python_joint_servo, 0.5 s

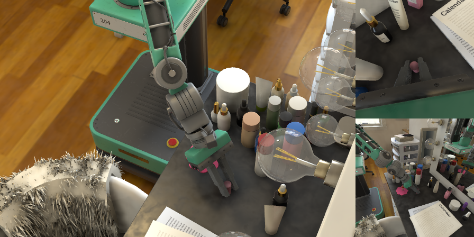R joints -41 39 25 69 -15 11 163, 523 524 26, 25 56 -79, 91 -41 0, 19. Torso joints 472. Camera 1145 784 1241, -50 -32 -80, -46 89 -6
arm.servo_j([-0.720, 0.682, 0.432, 1.212, -0.269, 0.192, 2.845])
arm.gripper.move(0.019)
torso.move(0.472)

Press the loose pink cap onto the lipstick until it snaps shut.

arm.servo_j([-0.714, 0.547, 0.431, 1.305, -0.275, 0.235, 2.853])
arm.gripper.move(0.014)
